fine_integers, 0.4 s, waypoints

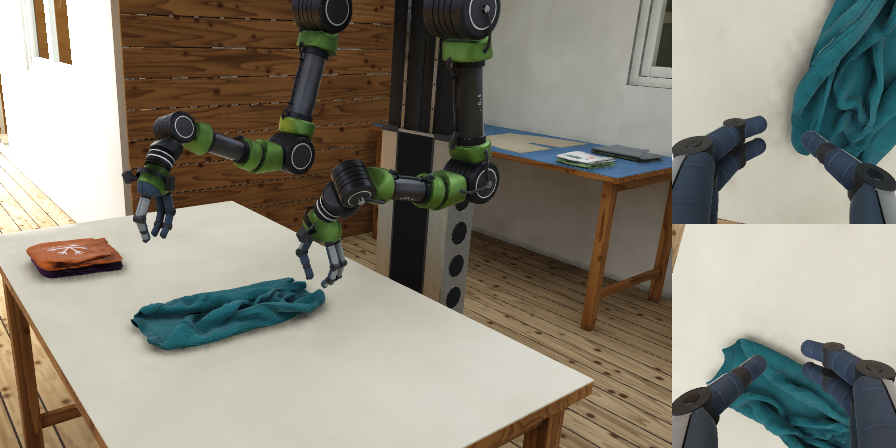R 597 -178 163, 9 0 -100, -87 -49 -8, 32, tips 0 -25 145, 12 24 147, -12 24 147. L 360 113 95, 0 -5 -100, 20 -98 5, 32, tips 0 25 146, 12 -24 147, -12 -24 147. Base. Camera 1194 1069 609, -65 -70 -30, -74 67 3
59724,-17820,16289,-26761,15562,-1296,3184,0,-2502,14549,1151,2401,14655,-1152,2382,14678,36005,11297,9460,30779,3096,-62,3213,0,2519,14606,1151,-2414,14654,-1152,-2393,14683,0,0,0

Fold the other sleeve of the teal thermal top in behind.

59729,-17804,16288,-26762,15563,-1297,3190,0,-2503,14514,1152,2416,14688,-1152,2425,14732,36148,10417,1638,30500,3559,-204,3167,0,2527,14602,1152,-2386,14730,-1152,-2425,14678,15,0,0
